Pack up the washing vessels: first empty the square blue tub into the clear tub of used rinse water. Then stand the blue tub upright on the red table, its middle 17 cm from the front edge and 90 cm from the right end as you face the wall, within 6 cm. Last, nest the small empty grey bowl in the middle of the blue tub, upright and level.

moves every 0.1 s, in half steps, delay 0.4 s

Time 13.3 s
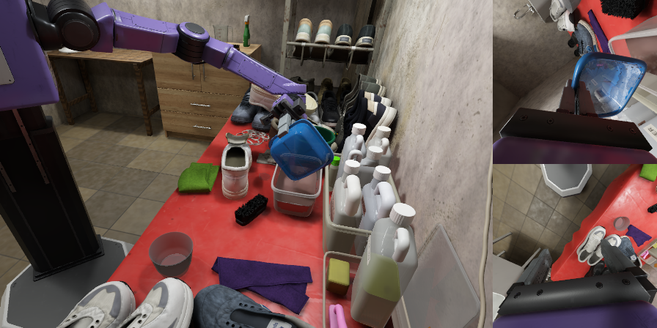C533 R394519328500600500586500552094e310463329 L526578402480516403573569496009e461535469

hold
hold
hold
hold
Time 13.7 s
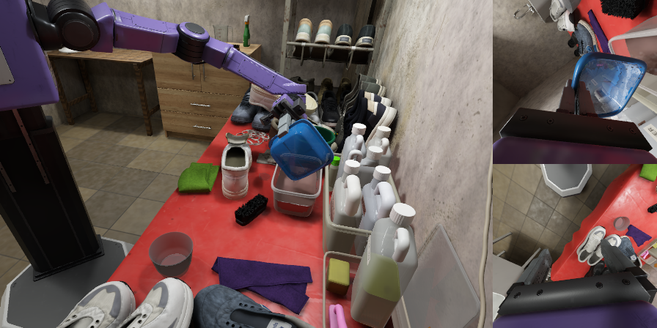C533 R394519328500600500586500552094e310463329 L526578402480516403573569496009e461535469

hold
hold
hold
hold
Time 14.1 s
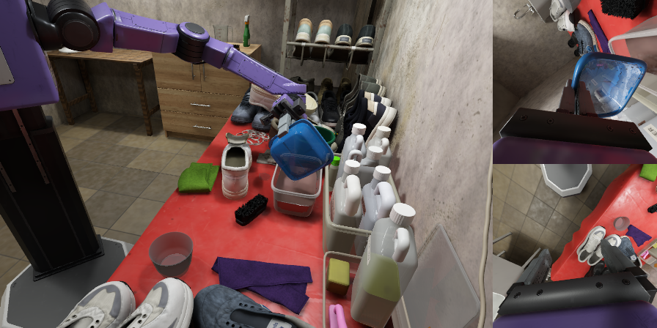C533 R394519328500600500586500552094e310463329 L526578402480516403573569496009e461535469

hold
hold
hold
hold
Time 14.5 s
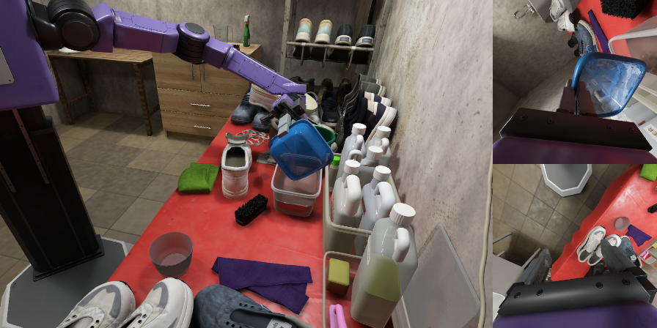C533 R394519328500600500586500552094e310463329 L526578402480516403573569496009e461535469

hold
hold
hold
hold
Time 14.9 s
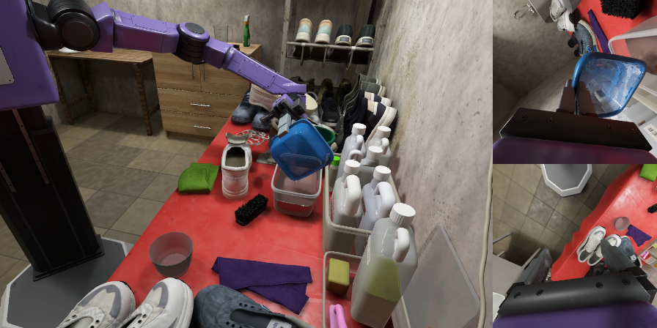C533 R394519328500600500586500552094e310463329 L526578402480516403573569496009e461535469

hold
hold
hold
hold
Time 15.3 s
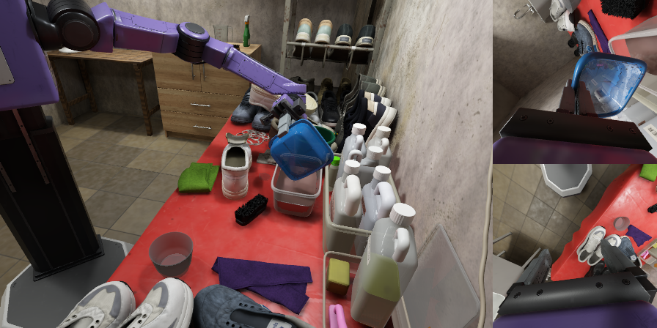C533 R394519328500600500586500552094e310463329 L526578402480516403573569496009e461535469

hold
hold
hold
hold
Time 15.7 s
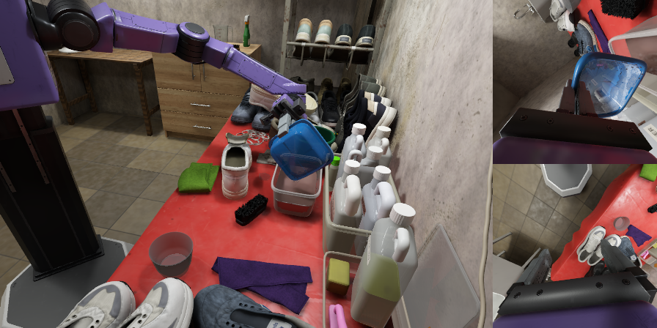C533 R394519328500600500586500552094e310463329 L526578402480516403573569496009e461535469

hold
hold
hold
hold
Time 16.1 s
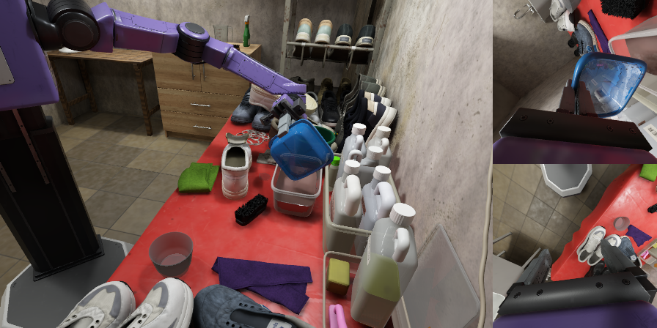C533 R394519328500600500586500552094e310463329 L526578402480516403573569496009e461535469

hold
hold
hold
hold
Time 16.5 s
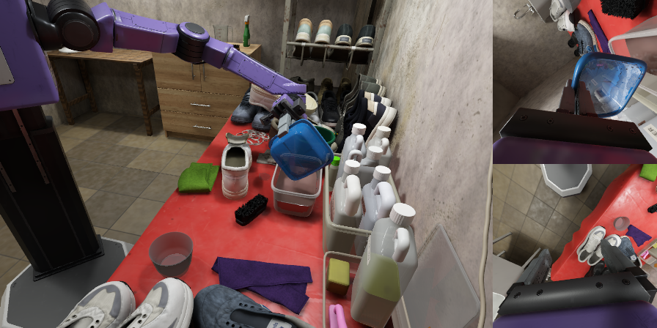C533 R394519328500600500586500552094e310463329 L526578402480516403573569496009e461535469

hold
L497498497504500499500
L495500489510502497500
L490500480515502496500e496482514
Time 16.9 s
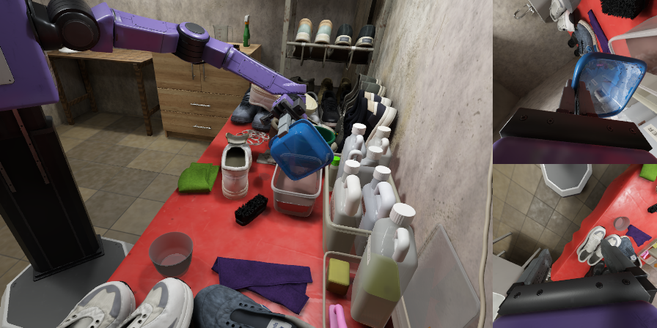C533 R394519328500600500586500552094e310463329 L526578402480516403573569496009e461535469

L490498478521500492500e485494527
L490496478524500489500e483498530
L489496476530500487500
L487492470535500484500
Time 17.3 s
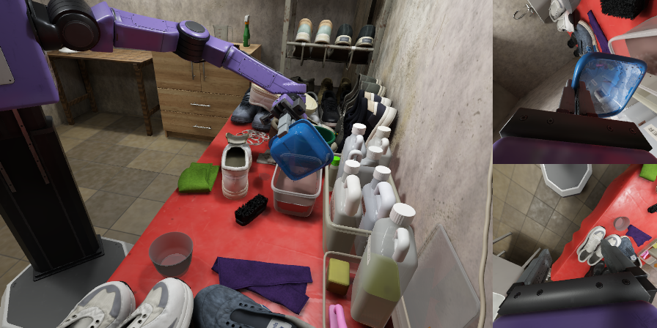C533 R394519328500600500586500552094e310463329 L526578402479519404573568498009e462533469

L486494466541500482500
L486490466542500480500
L481490470540500480500
L469490471537500483500
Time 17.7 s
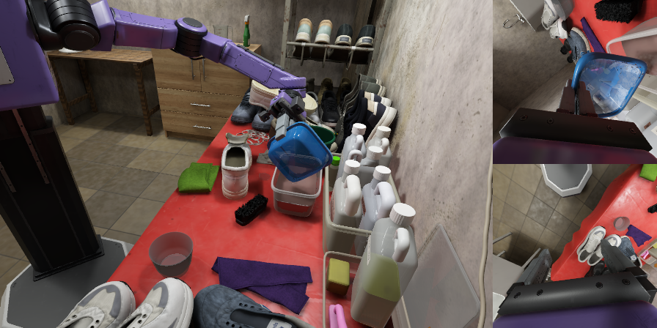C533 R394519328500600500586500552094e310463329 L524578398480534408577564507009e459532474

L442494471535500484500
L414500468533502484500
L401508466534502482500
L403514465538504481500
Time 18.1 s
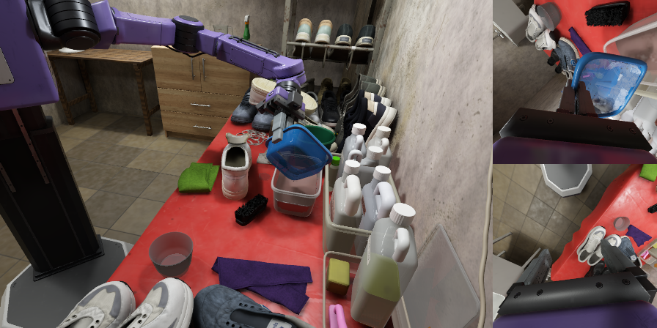C533 R394519328500600500586500552094e310463329 L521577392485555418583552520009e456531478

L411520465542504480500
L417526465544504479500
L422530466544504479500
L422532468544504479500
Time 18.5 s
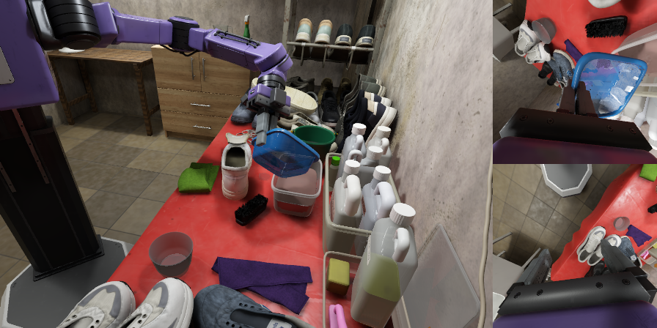C533 R394519328500600500586500552094e310463329 L508577387491571430587539529009e452531483

L423532470542504480500
L423536472544504479500
L425540471542504480500
L430544472544504479500
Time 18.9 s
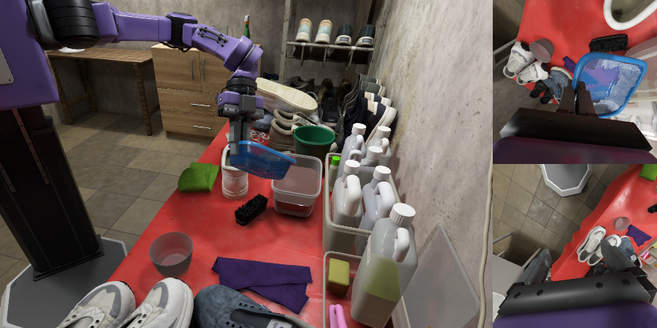C533 R394519328500600500586500552094e310463329 L495581382499586450592521534009e454528482

L432552473544504479500
L437560474544502479500
L442574477543502482500
L448588479541502482500
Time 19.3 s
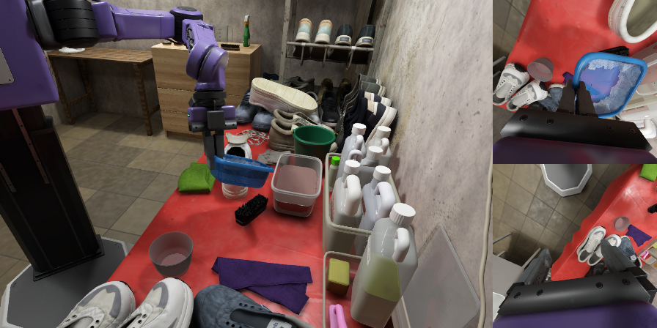C533 R394519328500600500586500552094e310463329 L482587378510595471594501535009e460524473

L461600486533502484500
L473606491521502488500
L484596496511502495500
L493578498
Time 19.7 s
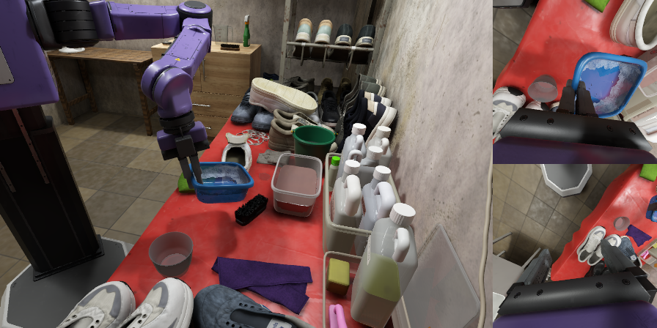C533 R394519328500600500586500552094e310463329 L472597374521598495593482531009e469521454

L498556501
L500540500500500500500e501516487
L500528500
L498520501
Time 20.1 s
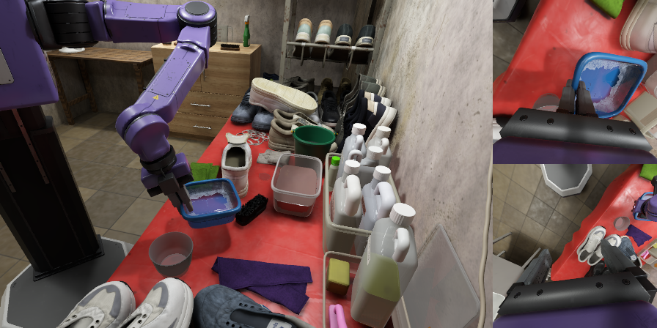C533 R394519328500600500586500552094e310463329 L468614372527596507592472527009e472522439

L500512500
hold
hold
hold
